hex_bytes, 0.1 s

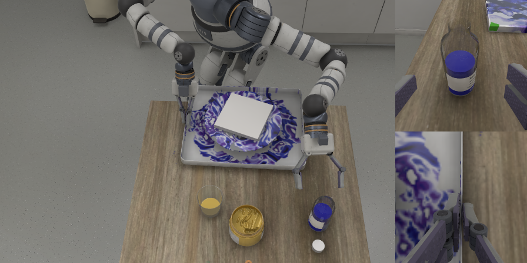R -105 1161 926, -4 90 -44, -100 0 10, 3. L 284 1087 604, 0 50 -86, -100 0 0, 105. Camera 1194, -5 80 60, 100 6 0

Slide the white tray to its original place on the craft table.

84087481F800800800FFF800800800800800800211
